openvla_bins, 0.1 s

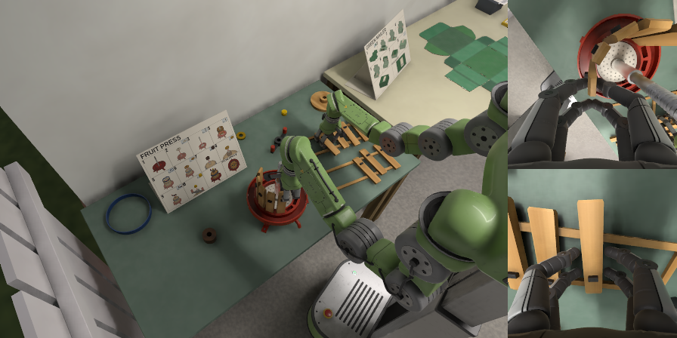R 335 -131 1582, 0 56 83, -84 45 -30, 36, tips 18 -26 147, 18 26 147, -18 26 147, -18 -26 147. L 121 84 1197, 0 56 83, -12 -82 55, 6, tips 19 10 146, 18 -12 146, -18 -5 145, -18 5 145. Base. Camera 1220, 0 -56 -83

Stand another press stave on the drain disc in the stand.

128 128 128 128 128 128 73 128 128 128 128 128 128 128 128 128 128 128 128 128 129 129 128 128 128 0 128 128 128 128 128 128 128 128 128 128 128 128 128 128 128
